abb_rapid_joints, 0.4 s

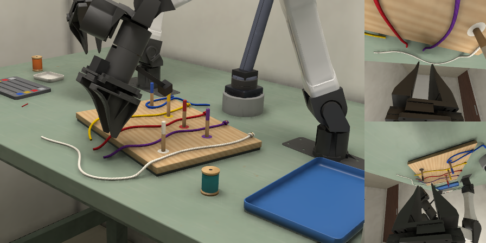R joints 0 -17 116 71 51 -73, 282 -226 148, 14 62 -77, -97 22 1, 28. L joints 38 21 96 38 105 29, 414 54 60, 49 -5 -87, 9 100 -1, 28. Camera 954 884 433, -61 -71 -34, -76 65 2
T_ROB_R: MoveAbsJ [0.1,-17.2,115.9,71.1,51.3,-73.2], vmax, fine, tool0;
T_ROB_R: g_MoveTo 28.3;
T_ROB_L: MoveAbsJ [37.9,20.8,95.6,38.1,105.1,29.3], vmax, fine, tool0;
T_ROB_L: g_MoveTo 27.9;

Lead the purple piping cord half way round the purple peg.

T_ROB_L: MoveAbsJ [38.3,22.9,99.2,32.6,105.2,29.7], vmax, fine, tool0;
